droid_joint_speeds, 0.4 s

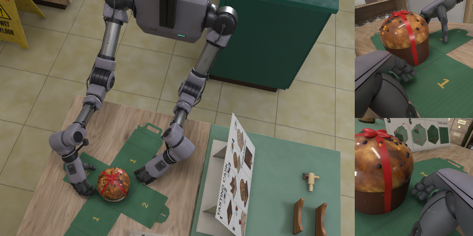R joints 46 2 56 37 -71 -16, 698 -158 20, -10 43 -90, 94 35 6, 89, tips 15 -5 125, 25 99 125, 5 99 125, -16 101 121, -39 97 106. L joints 27 -14 86 25 -85 -14, 584 39 20, -17 -40 -90, -87 49 -6, 90, tips 15 6 124, 25 -99 125, 5 -100 125, -16 -102 121, -38 -96 106. Torso joints 399. Base. Camera 1122 230 1488, -48 -7 -87, -23 97 5

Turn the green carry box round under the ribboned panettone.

[-0.02, 0.00, 0.03, 0.00, -0.01, 0.01, 0.07, 0.000, 0.000, 0.000, 0.000, 0.000, 0.000, 0.000, 0.000, 0.000, 0.000, 0.000, 0.000, 0.000, 0.000, 0.000, -0.01, 0.00, 0.02, 0.00, -0.01, 0.00, 0.06, 0.000, 0.000, 0.000, 0.000, 0.000, 0.000, 0.000, 0.000, 0.000, 0.000, 0.003, 0.000, 0.000, 0.000, 0.000, 0.000, -0.075, -0.008, -0.030]
